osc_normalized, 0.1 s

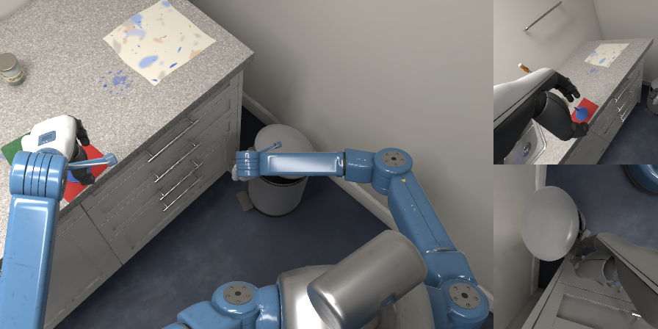R 744 218 483, 87 24 -42, -36 -26 -89, 0, tips 47 111 134, 41 156 172, 7 57 91, -14 53 83, -31 53 77. L 380 598 1096, 11 -7 -99, -94 -34 -8, 70, tips 22 -21 176, 34 -112 178, 9 -112 178, -14 -57 94, -31 -55 85. Camera -135 283 2102, 45 -4 -89, -2 -100 4

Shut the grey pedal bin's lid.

[-0.019, 0.014, -0.077, 0.012, -0.023, 0.015, 1.00, 0.000, 0.000, 0.000, 0.000, 0.000, 0.000, 0.000, 0.000, 0.000, 0.000, 0.000, 0.000, 0.000, 0.000, 0.000, 0.000, 0.000, 0.000, 0.000, 0.000, 0.000, -0.03, 0.000, 0.000, 0.000, 0.000, 0.000, 0.000, 0.000, 0.000, 0.000, 0.000, 0.000, 0.000, 0.000, 0.000, 0.000]
